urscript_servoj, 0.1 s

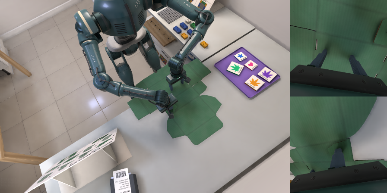R joints 72 15 -84 62 84 -73 44, 558 -39 820, 0 25 -97, 1 -97 -25, 0. L joints 72 27 -91 96 68 -81 71, 454 79 815, 9 0 -100, 0 -100 0, 72. Torso joints 381. Base. Camera 875 -247 1765, -44 11 -89, 51 85 -14
servoj([1.2530, 0.2697, -1.4601, 1.0755, 1.4726, -1.2671, 0.7614]) # right
rq_move(255) # right
servoj([1.2519, 0.4716, -1.5895, 1.6806, 1.1884, -1.4153, 1.2470]) # left
rq_move(89) # left
set_torso([0.381])
set_base([0.000, 0.000, 0.0000])

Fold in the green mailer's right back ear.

servoj([1.2529, 0.2579, -1.4645, 1.0622, 1.4661, -1.2680, 0.7646]) # right
rq_move(254) # right
servoj([1.2356, 0.4676, -1.6017, 1.6640, 1.1734, -1.3962, 1.2436]) # left
set_torso([0.380])
set_base([0.000, 0.000, 0.0002])
